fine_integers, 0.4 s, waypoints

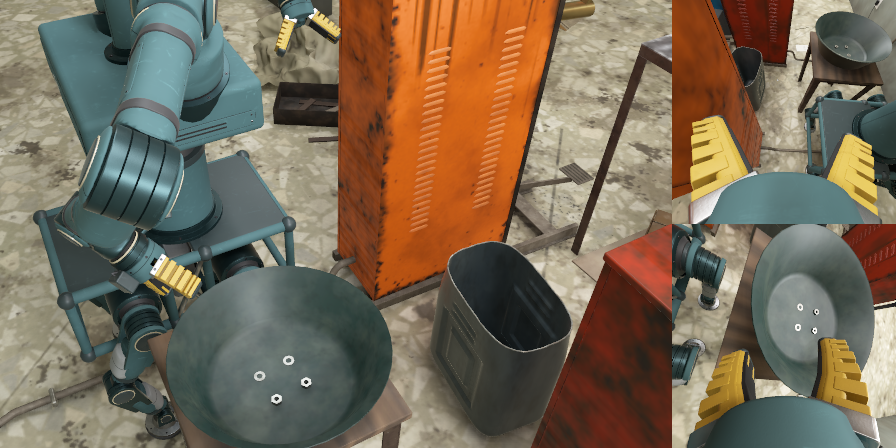R -50 -328 628, 54 -30 -78, 34 -77 54, 64. L 396 80 760, -2 -76 -65, -100 6 -3, 87. Camera -170 -1120 1490, 34 64 -69, 89 -46 0
-5032,-32780,62790,25066,6801,6462,6361,39567,7964,76045,16404,-17697,7976,8697

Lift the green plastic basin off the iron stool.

-4176,-32385,60060,24318,8060,4436,6065,39583,7932,76027,16406,-17693,7971,8702
